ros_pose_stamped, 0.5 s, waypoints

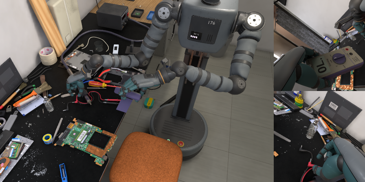R 404 -542 54, 24 -2 -97, 27 -96 8, 9, tips 15 29 124, 15 64 125, 6 43 74, -10 40 66, -21 39 59. L 464 -220 223, 43 -36 -83, -29 81 -51, 58, tips 19 -12 127, 25 -90 128, 2 -79 130, -13 -77 121, -34 -111 98. Camera 1020 -11 907, -64 -21 -74, -32 95 1
right_pose: {position: {x: 0.4044, y: -0.5418, z: 0.0544}, orientation: {x: 0.983, y: 0.139, z: 0.117, w: 0.024}}
right_gripper: {position: 0.0093}
right_thumb: {thumb_x: 0.0149, thumb_y: 0.0291, thumb_z: 0.1242}
right_index: {index_x: 0.0154, index_y: 0.0636, index_z: 0.1252}
right_middle: {middle_x: 0.0062, middle_y: 0.0433, middle_z: 0.0743}
right_ring: {ring_x: -0.0102, ring_y: 0.0397, ring_z: 0.0658}
right_little: {little_x: -0.0211, little_y: 0.0392, little_z: 0.0592}
left_pose: {position: {x: 0.4640, y: -0.2196, z: 0.2228}, orientation: {x: -0.200, y: 0.935, z: -0.233, w: 0.180}}
left_gripper: {position: 0.0577}
left_thumb: {thumb_x: 0.0185, thumb_y: -0.0119, thumb_z: 0.1274}
left_index: {index_x: 0.0249, index_y: -0.0898, index_z: 0.1276}
left_middle: {middle_x: 0.0019, middle_y: -0.0793, middle_z: 0.1296}
left_ring: {ring_x: -0.0128, ring_y: -0.0772, ring_z: 0.1210}
left_little: {little_x: -0.0337, little_y: -0.1109, little_z: 0.0979}

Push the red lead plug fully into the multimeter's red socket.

right_pose: {position: {x: 0.4055, y: -0.5406, z: 0.0210}, orientation: {x: 0.985, y: 0.130, z: 0.113, w: 0.010}}
right_gripper: {position: 0.0095}
right_thumb: {thumb_x: 0.0150, thumb_y: 0.0289, thumb_z: 0.1242}
right_index: {index_x: 0.0146, index_y: 0.0641, index_z: 0.1253}
right_middle: {middle_x: 0.0063, middle_y: 0.0437, middle_z: 0.0743}
right_ring: {ring_x: -0.0103, ring_y: 0.0399, ring_z: 0.0658}
right_little: {little_x: -0.0212, little_y: 0.0392, little_z: 0.0591}
left_pose: {position: {x: 0.4639, y: -0.2201, z: 0.2233}, orientation: {x: -0.200, y: 0.935, z: -0.233, w: 0.179}}
left_gripper: {position: 0.0433}
left_thumb: {thumb_x: 0.0182, thumb_y: -0.0463, thumb_z: 0.1228}
left_index: {index_x: 0.0255, index_y: -0.0783, index_z: 0.1280}
left_middle: {middle_x: 0.0025, middle_y: -0.0702, middle_z: 0.1283}
left_ring: {ring_x: -0.0124, ring_y: -0.0674, ring_z: 0.1195}
left_little: {little_x: -0.0340, little_y: -0.1120, little_z: 0.0968}
